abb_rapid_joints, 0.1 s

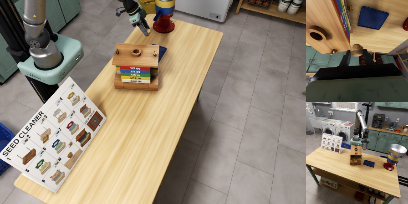R joints -26 15 11 109 -25 30 37, 516 295 270, 47 14 -87, -29 96 0, 40. Torso joints 526. Base. Camera 955 -620 1052, -23 53 -82, 91 41 1
MoveAbsJ [-26.2,15.2,10.7,108.9,-24.7,30.2,37.5], vmax, fine, tool0;
g_MoveTo 39.6;
Set_torso [526.2];
Set_base [0.0,0.0,0.0];

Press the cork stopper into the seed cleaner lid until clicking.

MoveAbsJ [-21.7,10.7,10.3,112.5,-21.3,30.3,33.3], vmax, fine, tool0;
g_MoveTo 29.8;
